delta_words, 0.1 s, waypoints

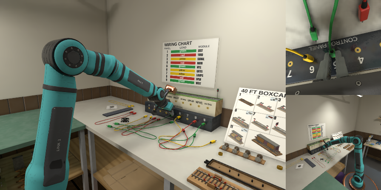R 189 364 1069, 51 71 49, -70 0 72, 11. Camera 417, 0 21 98, 100 0 0

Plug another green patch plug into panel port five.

R right 0 tipaway 0 open 15
